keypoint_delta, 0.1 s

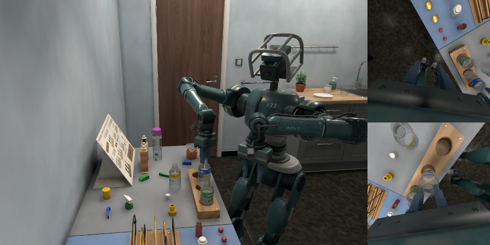R 100 561 1094, 0 100 0, 62 0 79, 26. L 253 506 851, 0 100 0, -78 -1 62, 44. Base. Camera 753, 0 33 94, 100 -1 0

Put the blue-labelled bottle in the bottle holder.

R500500500503500505495500496 B500500500
